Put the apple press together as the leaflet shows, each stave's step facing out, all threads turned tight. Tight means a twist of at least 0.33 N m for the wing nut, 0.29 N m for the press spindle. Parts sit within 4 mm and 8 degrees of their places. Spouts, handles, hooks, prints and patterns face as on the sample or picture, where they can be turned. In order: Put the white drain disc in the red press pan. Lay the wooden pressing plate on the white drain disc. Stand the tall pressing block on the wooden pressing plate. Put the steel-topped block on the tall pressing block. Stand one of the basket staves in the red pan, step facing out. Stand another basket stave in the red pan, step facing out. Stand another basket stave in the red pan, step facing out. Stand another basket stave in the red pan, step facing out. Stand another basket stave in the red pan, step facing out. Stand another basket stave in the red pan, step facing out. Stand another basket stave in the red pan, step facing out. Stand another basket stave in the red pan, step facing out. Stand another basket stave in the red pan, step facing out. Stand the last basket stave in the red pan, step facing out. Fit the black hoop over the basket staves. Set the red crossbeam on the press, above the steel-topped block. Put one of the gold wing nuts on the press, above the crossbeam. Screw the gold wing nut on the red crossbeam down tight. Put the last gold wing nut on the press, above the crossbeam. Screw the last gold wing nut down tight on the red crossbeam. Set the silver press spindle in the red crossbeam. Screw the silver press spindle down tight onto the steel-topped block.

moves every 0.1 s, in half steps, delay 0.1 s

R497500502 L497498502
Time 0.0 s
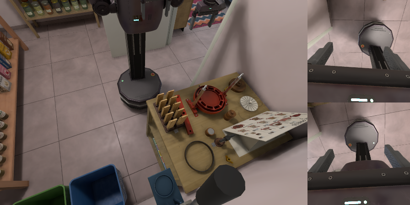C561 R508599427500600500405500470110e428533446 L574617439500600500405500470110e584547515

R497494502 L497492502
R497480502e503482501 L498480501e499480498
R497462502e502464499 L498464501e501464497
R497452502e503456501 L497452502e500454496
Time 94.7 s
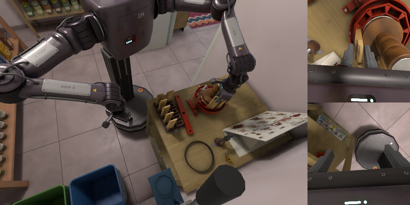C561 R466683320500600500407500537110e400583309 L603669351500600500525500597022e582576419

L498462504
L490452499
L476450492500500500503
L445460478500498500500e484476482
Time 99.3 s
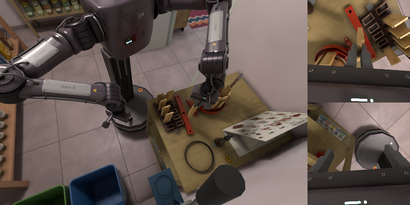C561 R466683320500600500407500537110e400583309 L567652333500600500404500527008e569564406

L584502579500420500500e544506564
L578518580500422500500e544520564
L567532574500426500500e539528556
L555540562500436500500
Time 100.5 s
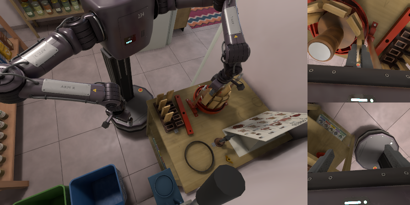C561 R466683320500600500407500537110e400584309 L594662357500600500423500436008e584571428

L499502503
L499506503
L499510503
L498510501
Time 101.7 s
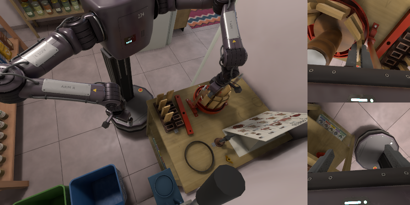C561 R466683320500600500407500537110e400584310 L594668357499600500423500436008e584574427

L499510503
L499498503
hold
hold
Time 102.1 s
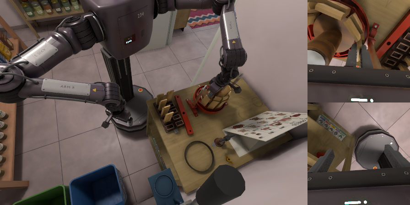C561 R466683320500600500407500537110e400584309 L594669357499600500423500436008e584574427

hold
hold
hold
L499500503500500500514
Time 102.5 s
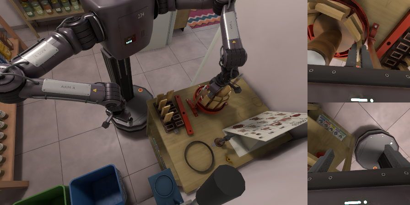C561 R466683320500600500407500537110e400584310 L594669357499600500423500436008e585574427

hold
hold
hold
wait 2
L499496503
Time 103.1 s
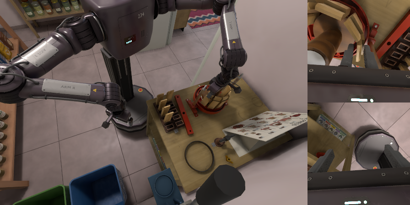C561 R466683320500600500407500537110e400584309 L594669357499600500423500436022e585575427

L498480504
L497462502
L492448495498514501500
L485440488498530501503
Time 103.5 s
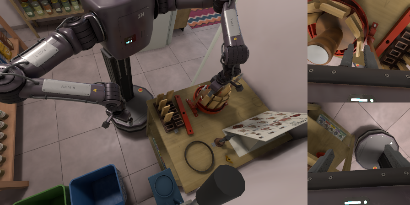C561 R466683320500600500407500537110e400584309 L594663357499600500422499437022e584573428

L466438474499550498500e475456473
L446438461499566498500e461440458
L425454470502572499500e463450465
L411476488502572499500e475468480
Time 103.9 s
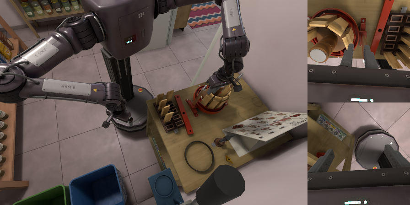C561 R466683320500600500407500537110e400584309 L585650350500600499403499474022e580563424

L407498510500572500500e488480496
L405510526498574501500e495486503
L406522539498574501500e503502505
L408526543500574500500
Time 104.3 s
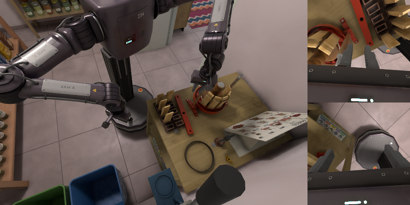C561 R466683320500600500407500537110e400583309 L564650353500600499405500530025e576557423

L411530543500574500500
L413532542500574500500
L422540541500572500500
L433546536500566500500e491506475
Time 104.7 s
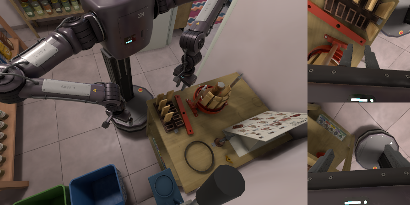C561 R466683320500600500407500537110e400583309 L544658362500600500436501577025e576557423

L458546523501546502500e494510476
L483538511501524502500e497514481
L498522504498510501500
hold
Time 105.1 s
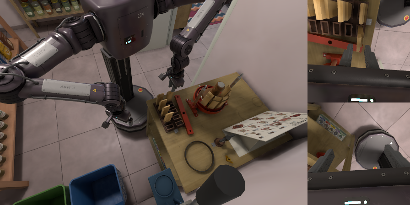C561 R466683320500600500407500537110e400584309 L537667366500600500462500593025e575559418

L500500504
hold
L499502503
L499518503
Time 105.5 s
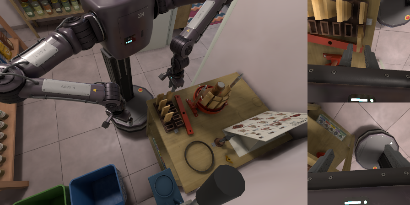C561 R466683320500600500407500537110e400584309 L537667366500600499463501593025e575560418

L500538504502500499500
L500544504
L499540503500500500475
L501526502
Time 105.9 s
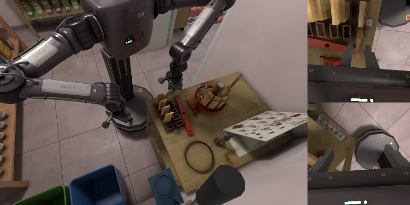C561 R466683320500600500407500537110e400584309 L537675366500600500462500593025e575564415

L499510503500500500500
hold
hold
hold
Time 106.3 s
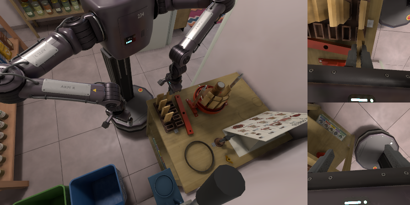C561 R466683320500600500407500537110e400584309 L537678366500600500462500593008e575566414

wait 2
L502480503
L502460503
L502452503500502500500e496470517
L506454506500506500500e496468519
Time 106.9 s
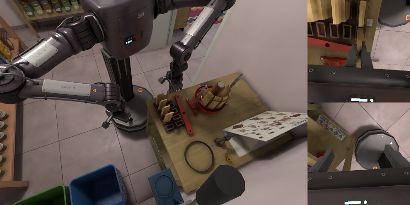C561 R466683320500600500407500537110e400584309 L537672366500600500463500593008e576564416

L526458511500516500500
L554464517500526500500
L581464526500536500500
L596464531500544500500e525490575
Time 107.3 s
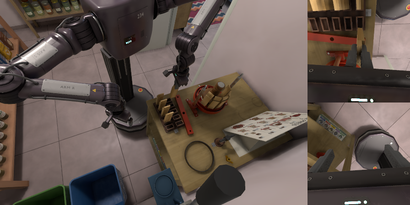C561 R466683320500600500407500537110e400584309 L545664369500600500477500597008e577558423

L601464535500548500500e530508579
L604468535500550500500e526514576
L603470538500548500500e515508567
L602474539500548500500e505498556
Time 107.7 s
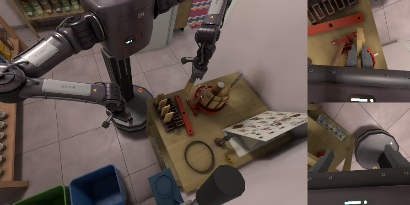C561 R466683320500600500407500537110e400584309 L568656376499600500513500599008e582558441

L602482539499548498500e507508551
L599492538499548498500e509520539
L603496526500548500500
L611496509500548500500
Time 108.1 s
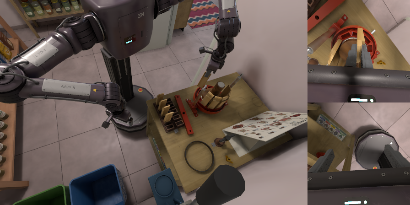C561 R466683320500600500407500537110e400584309 L590653384499600500547501588008e584560454

L612498496501550497500e505510468
L607504488501548497500e507518455
L588518488499532498500e508528454
L567532493499514498500e509534459
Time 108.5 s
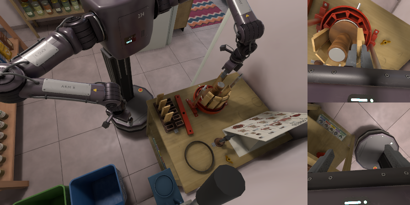C561 R466683320500600500407500537110e400583309 L615654382499600500574500567008e585562449

L537538498
L512536500
L498522501
hold
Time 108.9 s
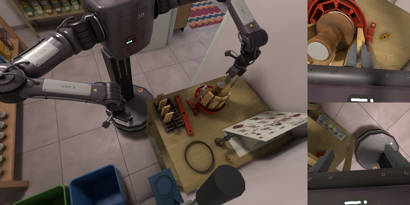C561 R466683320500600500407500537110e400584310 L622662382500600500577500564008e587568444

hold
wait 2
L498498501
L497498499
hold
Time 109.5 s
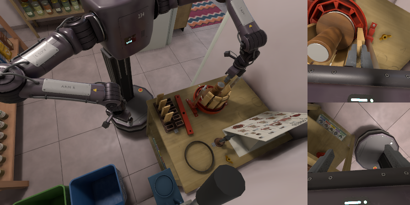C561 R466683320500600500407500537110e400584310 L622663381500600500576500564008e587568444

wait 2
L497500502
L497504499
L496508498
L496510498499502498500e504514495
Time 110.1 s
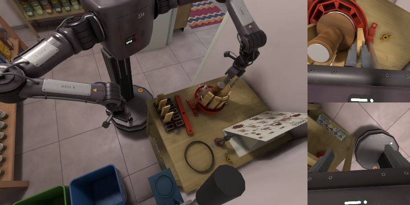C561 R466683320500600500407500537110e400584310 L621663381500600500576500564008e587569443

L497510499e505516497
L498510504e504514495
L498510501e503514493
L498510501e503514493
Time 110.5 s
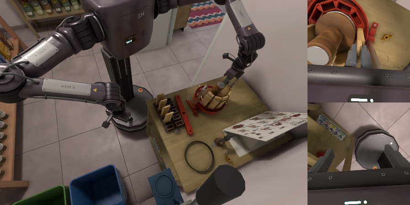C561 R466683320500600500407500537110e400583309 L621666381501600500577500564008e588571444

L498510501e503514493
L497508502498500501500
L498508501
L498510501
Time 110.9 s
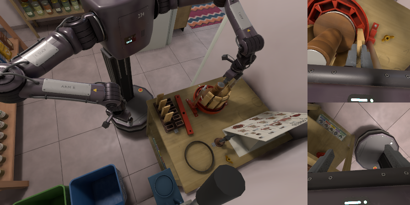C561 R466683320500600500407500537110e400583309 L621668381500600500577500564008e588574444

L498508501
hold
hold
L498498501
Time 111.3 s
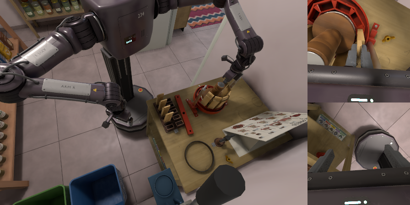C561 R466683320500600500407500537110e400583309 L621670381500600500577500564008e588574443

hold
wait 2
L498498501500500500514
hold
hold
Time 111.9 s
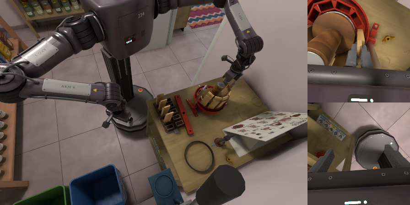C561 R466683320500600500407500537110e400583309 L621670381500600500577500564008e588574443

hold
hold
hold
L498494501
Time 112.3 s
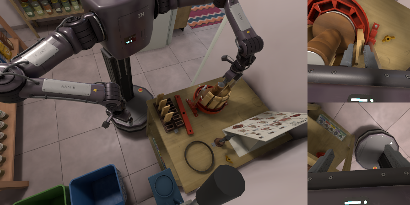C561 R466683320500600500407500537110e400583309 L621670381500600500577500564022e588574443

L497476502
L493458504500498500500
L482446505500490500500
L464442507500482500503
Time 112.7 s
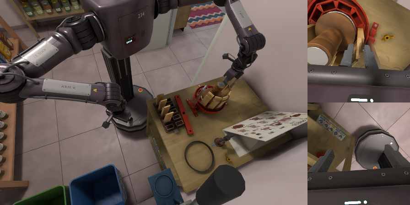C561 R466683320500600500407500537110e400583309 L621665381500600500577500564022e588572444

L434446509500472500500
L410456504500466500500e496482527
L394474490500462500500e492474505
L385488474501460502500e494480483
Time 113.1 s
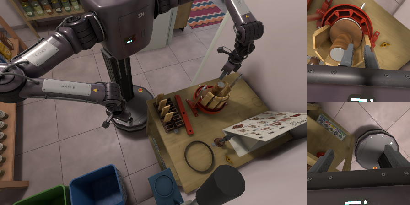C561 R466683320500600500407500537110e400583309 L608654382500600499563500578025e587568452

L385500463501460502500e494486466
L387506459501460502500e490482452
L390510459501460502500e489488443
L389510458498460501500e491500439
